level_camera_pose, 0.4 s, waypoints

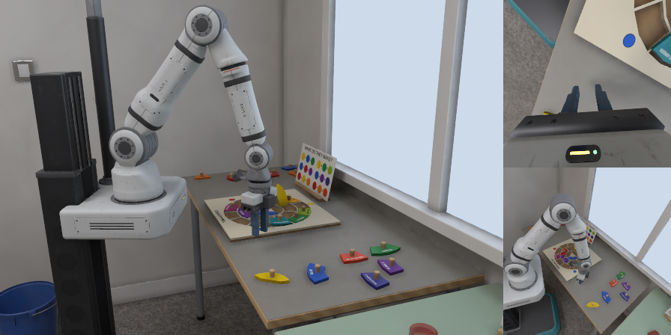R 13 510 1187, -1 100 1, 64 0 77, 30. Base. Camera 575, -1 26 97, 100 2 0
R503627547499600501564500577030 B500500500

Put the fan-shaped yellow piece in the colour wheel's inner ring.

R510629506499600500553500585030
